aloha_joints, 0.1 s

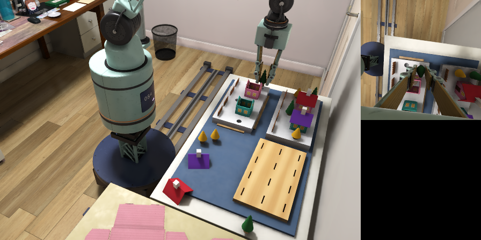R joints -14 30 122 0 29 -76, 632 151 892, -1 -1 -100, 100 1 -1, 30. Torso joints 51. Camera 808 -1013 1629, -33 68 -66, 90 44 0
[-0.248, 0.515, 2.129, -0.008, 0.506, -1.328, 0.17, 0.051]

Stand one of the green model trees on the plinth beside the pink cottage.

[-0.244, 0.526, 2.138, 0.007, 0.478, -1.345, 0.16, 0.051]
